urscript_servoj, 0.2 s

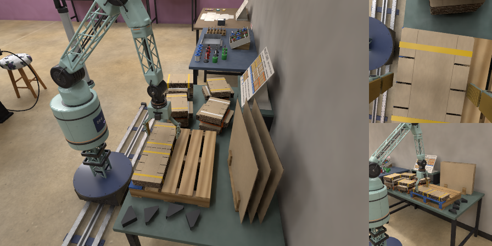R joints 9 42 129 1 8 -100, 607 -92 122, 0 0 -100, 100 0 0, 172. Torso joints 160. Base. Camera 938 -1083 1055, -15 76 -63, 99 17 -3
servoj([0.1603, 0.7366, 2.2575, 0.0166, 0.1447, -1.7439])
rq_move(5)
set_torso([0.160])
set_base([0.000, 0.000, 0.0000])

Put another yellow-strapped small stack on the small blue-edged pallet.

servoj([0.1604, 0.7127, 2.2573, 0.0146, 0.1690, -1.7420])
